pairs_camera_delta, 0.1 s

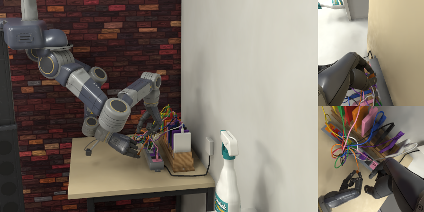R -68 111 1794, -58 79 18, 78 47 42, 10, tips 15 29 125, 15 65 126, 7 43 74, -10 40 66, -21 39 60. L -98 216 1856, 72 43 55, -51 -21 83, 1, tips 15 -35 124, 16 -58 125, 7 -44 66, -10 -41 60, -21 -40 53. Base. Camera 739, -1 -97 -26

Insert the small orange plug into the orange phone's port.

R: position x=+3 y=+17 z=-6 rotation rx=-0.4 ry=-1.9 rz=-0.7 grip=+1 thumb thumb_x=+0 thumb_y=+0 thumb_z=+0 index index_x=+0 index_y=+0 index_z=+0 middle middle_x=+0 middle_y=+0 middle_z=+0 ring ring_x=+0 ring_y=+0 ring_z=-1 little little_x=+0 little_y=+0 little_z=+0 | L: position x=-9 y=-4 z=-18 rotation rx=+0.9 ry=+1.3 rz=+0.9 grip=-1 thumb thumb_x=+0 thumb_y=-5 thumb_z=-1 index index_x=+1 index_y=+5 index_z=-2 middle middle_x=+0 middle_y=+0 middle_z=+1 ring ring_x=+0 ring_y=+0 ring_z=+0 little little_x=+1 little_y=+0 little_z=+1 | base forward=+0 left=+0 turn_left=+0.0
